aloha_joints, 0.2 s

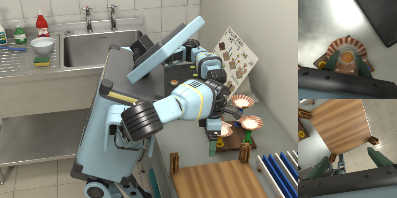R joints 12 134 32 124 136 -80 46, 333 -274 1190, 0 0 -100, 0 -100 0, 110. L joints 108 43 -86 120 90 -92 34, 408 164 992, 0 0 -100, 68 73 0, 48. Torso joints 458. Base. Camera 154 -1362 2092, -3 83 -55, 100 2 -1
[1.883, 0.749, -1.508, 2.094, 1.562, -1.613, 0.592, 0.44, 0.212, 2.344, 0.550, 2.170, 2.381, -1.388, 0.799, 1.00, 0.458, 0.000, 0.000, 0.000]

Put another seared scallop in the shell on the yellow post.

[1.897, 0.748, -1.496, 2.094, 1.582, -1.627, 0.594, 0.48, 0.213, 2.343, 0.550, 2.171, 2.381, -1.388, 0.799, 1.00, 0.458, 0.000, 0.000, 0.000]
